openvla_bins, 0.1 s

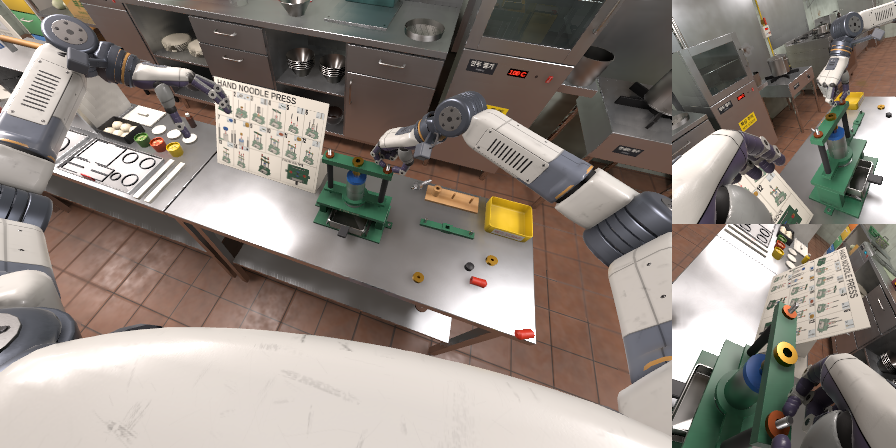R 136 -142 669, 0 53 85, -81 -49 31, 8, tips 17 30 106, 18 62 108, 7 45 64, -10 42 58, -22 41 52. L -290 -232 572, 39 65 65, -84 54 -3, 90, tips 15 6 124, 20 -99 125, 4 -99 125, -12 -99 121, -28 -99 105. Base. Head 9 58. Camera 1505, 0 -53 -85

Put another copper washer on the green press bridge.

128 128 128 128 128 128 17 128 128 129 128 130 130 128 128 128 128 128 128 128 128 128 128 128 128 128 128 128 240 128 128 128 128 128 128 128 128 128 128 128 128 128 128 128 128 128 128 128 128
